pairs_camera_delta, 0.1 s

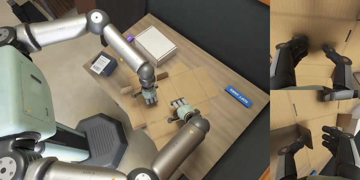R 227 93 908, -12 -21 97, -33 -91 -24, 38, tips 0 -29 145, 23 26 146, 0 26 146, -23 26 146. L 82 42 1010, 11 39 91, -34 -85 41, 37, tips 0 29 145, 23 -27 147, 0 -26 147, -23 -26 146. Base. Camera 967, -11 -40 -91

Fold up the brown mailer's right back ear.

R: position x=-7 y=-20 z=+14 rotation rx=+0.0 ry=-0.1 rz=+0.1 grip=-1 thumb thumb_x=+0 thumb_y=+2 thumb_z=+0 index index_x=+0 index_y=+0 index_z=+0 middle middle_x=+0 middle_y=+0 middle_z=+0 ring ring_x=+0 ring_y=+0 ring_z=+0 | L: position x=+0 y=+3 z=+10 rotation rx=+0.3 ry=+0.1 rz=+0.1 grip=+1 thumb thumb_x=+0 thumb_y=-1 thumb_z=+0 index index_x=+0 index_y=-2 index_z=+2 middle middle_x=+0 middle_y=-2 middle_z=+0 ring ring_x=+0 ring_y=+0 ring_z=+0 | base forward=+0 left=+0 turn_left=+0.0
